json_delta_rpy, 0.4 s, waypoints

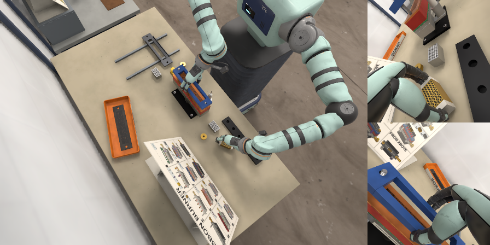R 509 118 146, -1 -2 -100, 100 6 -1, 47, tips 13 9 105, 18 68 105, 3 69 105. L 488 394 27, 0 0 -100, -54 84 0, 60, tips 13 -6 105, 18 -79 107, 3 -78 105. Base. Camera 780 454 940, -18 -26 -95, -85 53 2

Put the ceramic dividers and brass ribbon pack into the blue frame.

{"right": {"position": {"x": -0.6, "y": -1.4, "z": 0.3}, "grip": 0.39, "thumb": {"thumb_x": 1.0, "thumb_y": 19.5, "thumb_z": -3.1}, "index": {"index_x": -0.3, "index_y": -13.0, "index_z": -1.8}, "middle": {"middle_x": 0.1, "middle_y": -7.8, "middle_z": -1.3}}, "left": {"position": {"x": -0.1, "y": -0.4, "z": 8.0}, "rotation": {"roll": 0.0, "pitch": 0.0, "yaw": -0.2}, "grip": 0.55, "thumb": {"thumb_x": 0.8, "thumb_y": -16.6, "thumb_z": -1.3}, "index": {"index_x": 0.1, "index_y": 10.1, "index_z": 0.1}, "middle": {"middle_x": 0.5, "middle_y": 11.1, "middle_z": -0.5}}, "base": {"forward": 0.0, "left": -0.1, "turn_left": 0.0}}
